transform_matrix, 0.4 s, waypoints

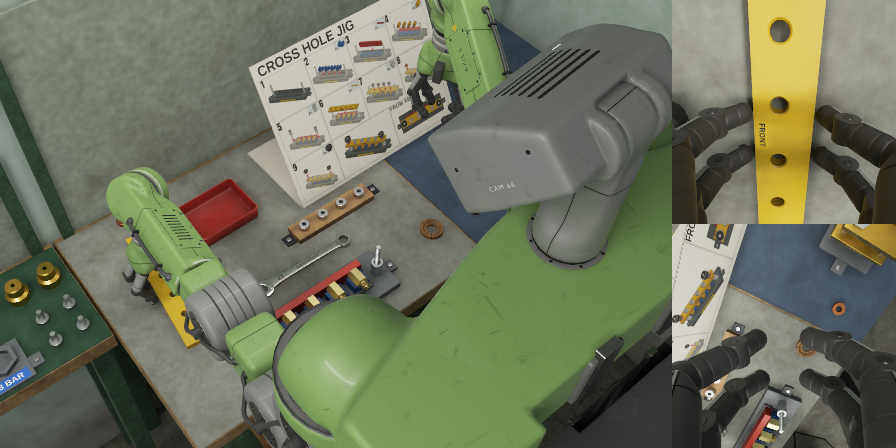R 530 -377 224, 0 0 -100, -88 -47 0, 24, tips 18 -20 146, 18 20 147, -18 20 146, -18 -20 147. L 644 162 15, 0 0 -100, 11 99 0, 46, tips 18 31 147, 18 -32 146, -18 -33 147, -18 32 146. Base. Camera -155 405 1210, 48 -38 -79, -62 -79 1
right matrix: 0.469 -0.883 0.004 0.530 -0.883 -0.469 0.001 -0.377 0.001 -0.004 -1.000 0.224; gripper: 0.024; thumb: 0.018 -0.020 0.146; index: 0.018 0.020 0.147; middle: -0.018 0.020 0.146; ring: -0.018 -0.020 0.147
left matrix: -0.994 0.107 -0.001 0.644 0.107 0.994 -0.003 0.162 0.000 -0.003 -1.000 0.015; gripper: 0.046; thumb: 0.018 0.031 0.147; index: 0.018 -0.032 0.146; middle: -0.018 -0.033 0.147; ring: -0.018 0.032 0.146
base: 0.000 0.000 0.000

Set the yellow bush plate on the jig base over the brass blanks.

left matrix: -0.994 0.107 -0.002 0.644 0.107 0.994 -0.002 0.163 0.002 -0.002 -1.000 0.015; gripper: 0.022; thumb: 0.018 -0.003 0.133; index: 0.018 0.015 0.125; middle: -0.018 0.015 0.125; ring: -0.018 -0.014 0.126
